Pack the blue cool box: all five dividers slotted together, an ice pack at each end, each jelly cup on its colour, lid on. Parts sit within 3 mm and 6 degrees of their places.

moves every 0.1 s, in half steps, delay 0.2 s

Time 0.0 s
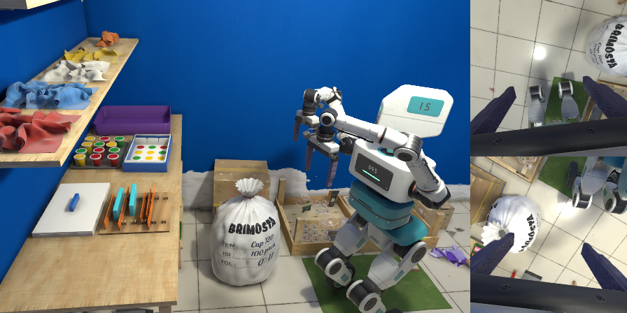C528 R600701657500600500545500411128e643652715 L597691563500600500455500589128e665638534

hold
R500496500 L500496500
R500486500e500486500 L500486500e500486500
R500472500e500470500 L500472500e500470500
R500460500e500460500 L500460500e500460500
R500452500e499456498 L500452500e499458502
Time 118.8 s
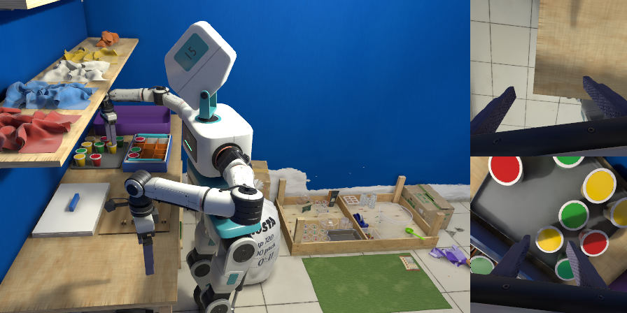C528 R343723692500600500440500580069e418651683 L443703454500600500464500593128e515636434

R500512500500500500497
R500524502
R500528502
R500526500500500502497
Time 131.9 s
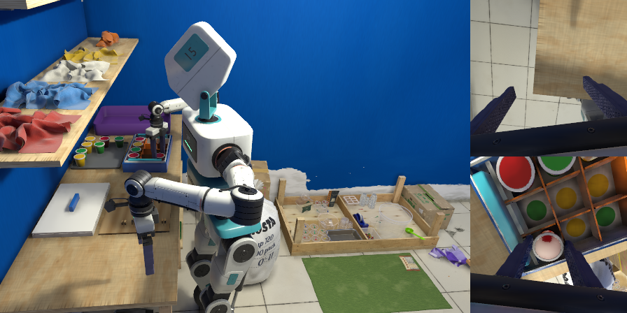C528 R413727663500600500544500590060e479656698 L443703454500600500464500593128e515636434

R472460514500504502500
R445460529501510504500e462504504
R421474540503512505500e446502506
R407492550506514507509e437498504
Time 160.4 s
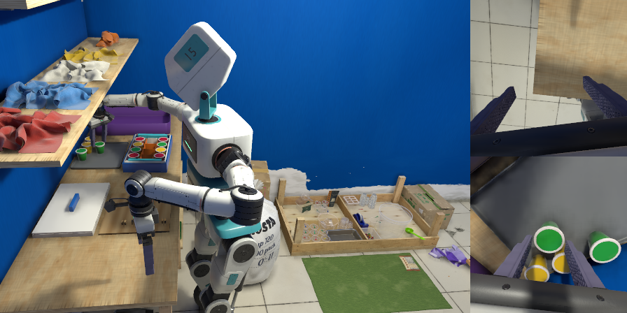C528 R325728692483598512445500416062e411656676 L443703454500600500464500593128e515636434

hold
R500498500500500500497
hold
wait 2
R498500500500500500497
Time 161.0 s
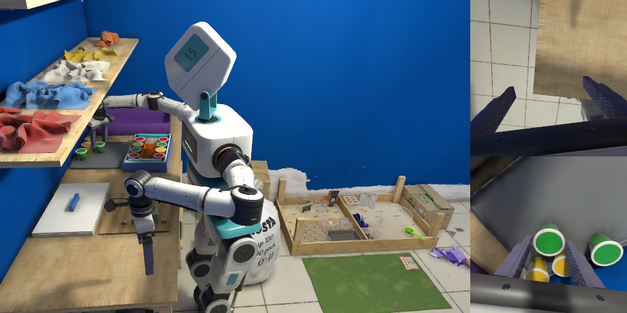C528 R325729692483598512445500416059e411656677 L443703454500600500464500593128e515636434

hold
R500500500500500500497
hold
hold
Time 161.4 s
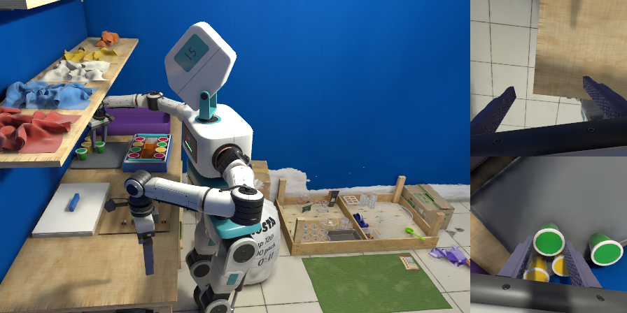C528 R325729692483598512445500416055e411656676 L443703454500600500464500593128e515636434

hold
R500484500
R500466500
R500444500
R503430497
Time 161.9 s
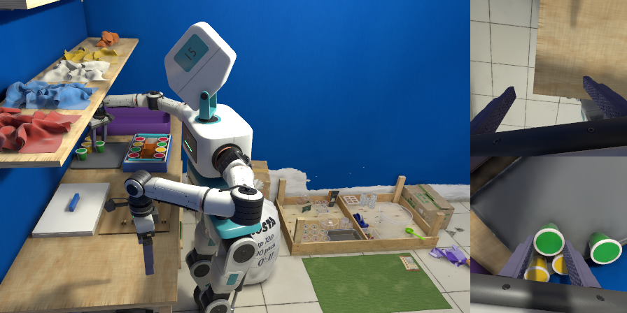C528 R325725692483598512445500416055e411655677 L443703454500600500464500593128e515636434

R519426492
R541434483
R568456474500498500500
R587480466
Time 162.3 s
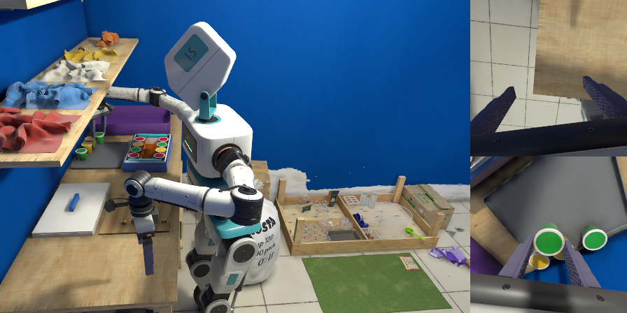C528 R329710690483598512445500416055e416651681 L443703454500600500464500593128e515636434

R594494462
R596500460
R598502460498498498500
R599502459
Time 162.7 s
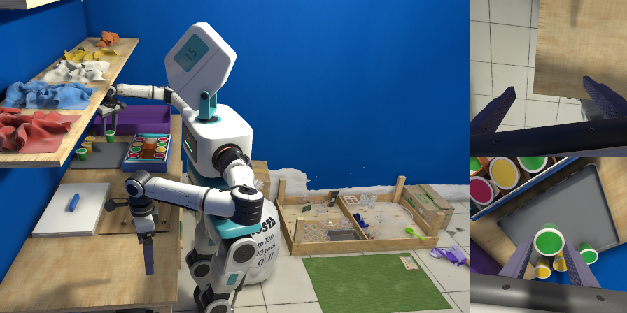C528 R348707682481598512446500416055e433652692 L443703454500600500464500593128e515636434

R598502460
R598502460e566512518 Le498500500
R598502460
R598502460498498498500
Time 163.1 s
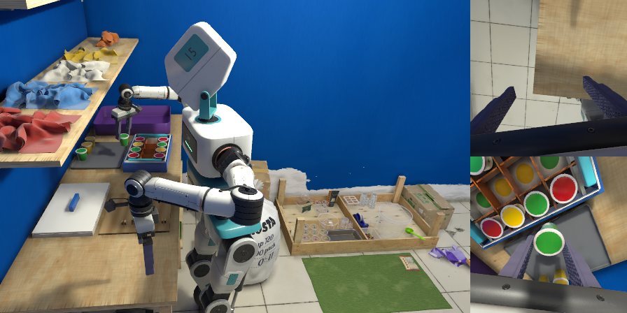C528 R370707674481597512447500415055e449653698 L443703454500600500464500593128e515636434

R598502460
R592504461499498496500
R569518470e544508502
R545528482e535508502
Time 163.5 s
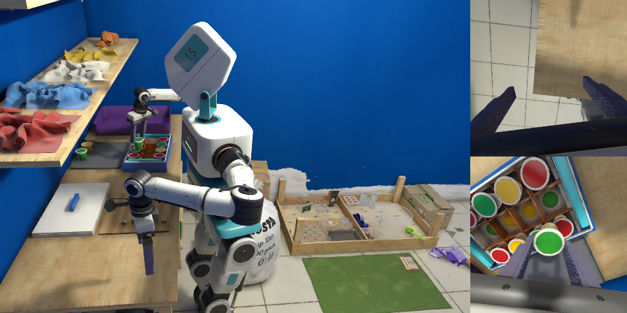C528 R390707665481597512448500415055e463655699 L443703454500600500464500593128e515636434

R523522491
hold
hold
hold
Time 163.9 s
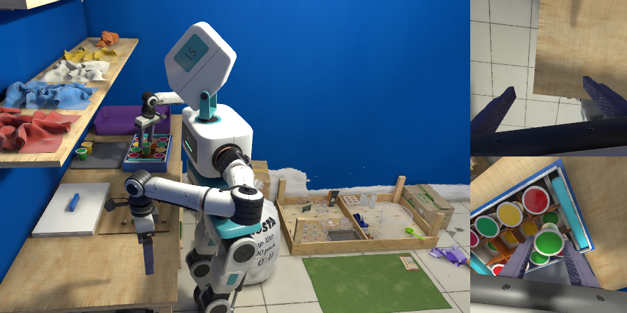C528 R396712662482598511448500415055e468655699 L443703454500600500464500593128e515636434

R500516500
R500532500
R500544498
R500548498
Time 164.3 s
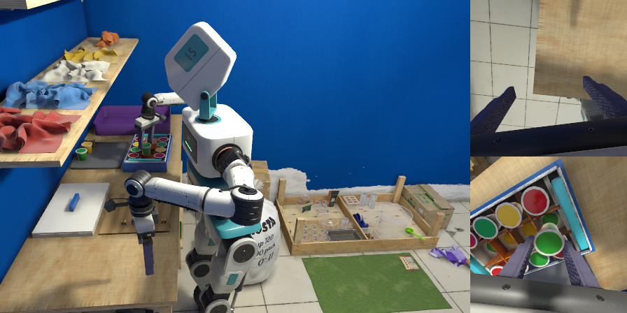C528 R396715662483598511448500415055e468655699 L443703454500600500464500593128e515636434

R500544500e502502500
R500536500
R500528500
R500520500500498500505
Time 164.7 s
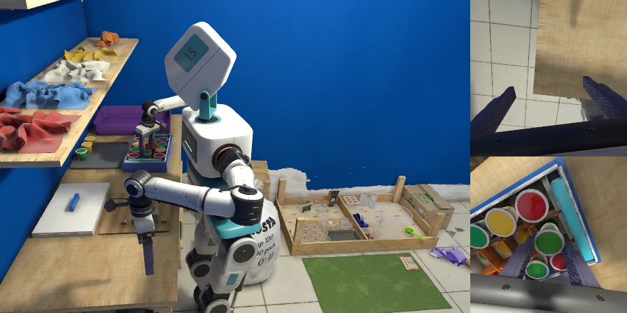C528 R396725662482598511448500415055e468655699 L443703454500600500464500593128e515636434

R500510500
hold
hold
hold
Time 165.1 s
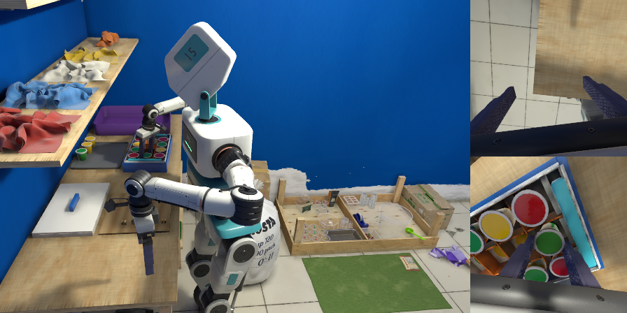C528 R396728662482598511449500414060e468654699 L443703454500600500464500593128e515636434

hold
R500492500
R500484500
R500474500
R496466499
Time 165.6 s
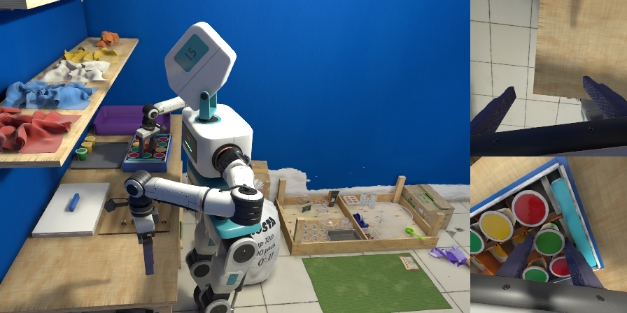C528 R396726662482598511449500414060e468654699 L443703454500600500464500593128e515636434

R473460500
R446460504500502500500
R422474507
R405490507500502500509
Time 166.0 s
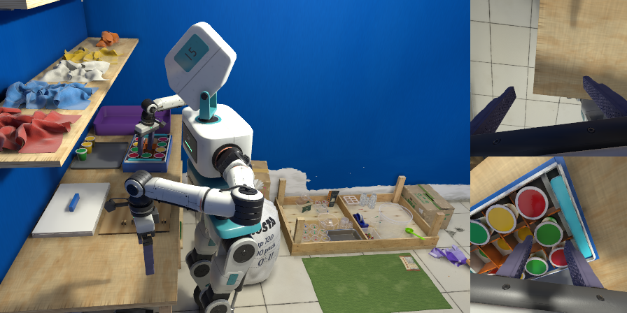C528 R392719662482598511449500414060e463654699 L443703454500600500464500593128e515636434

R399500506
R399502508
R399500508
R399500508
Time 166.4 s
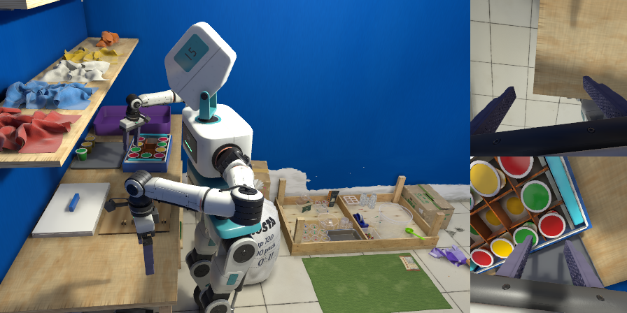C528 R372716664483598511448500415060e444653696 L443703454500600500464500593128e515636434

R397500509500502502500
R397500509
R399500508e426492455 Le500500500
R400500510
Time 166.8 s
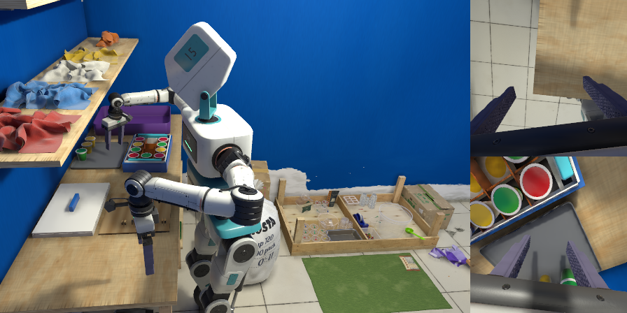C528 R350716666483598510447500415069e427652689 L443703454500600500464500593128e515636434

R398498511501502504500
R400502510
R408506508
R420508508
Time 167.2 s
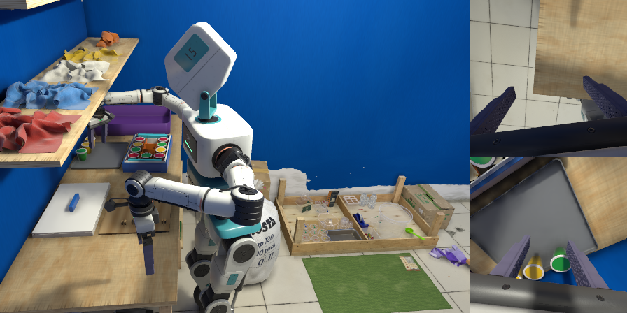C528 R328716668483598510446500416069e410651676 L443703454500600500464500593128e515636434

R434514507
R452530507502502502500
R470534505
R487520505
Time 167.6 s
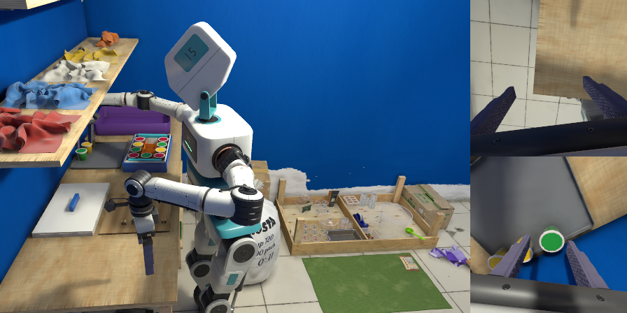C528 R312719669483598510446499416069e397653658 L443703454500600500464500593128e515636434

hold
hold
hold
R498514500502500502497
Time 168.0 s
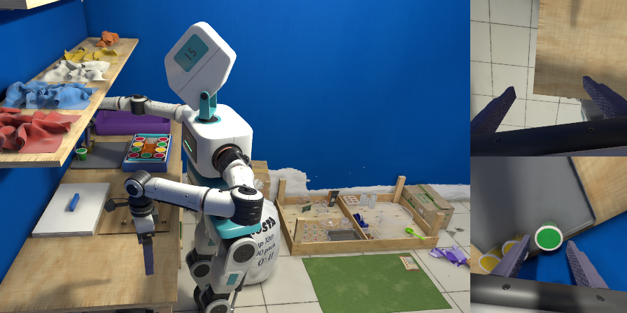C528 R310723669483598511445500416069e396654655 L443703454500600500464500593128e515636434

R498524500
R500530502
R500526500
R500516500500500500497
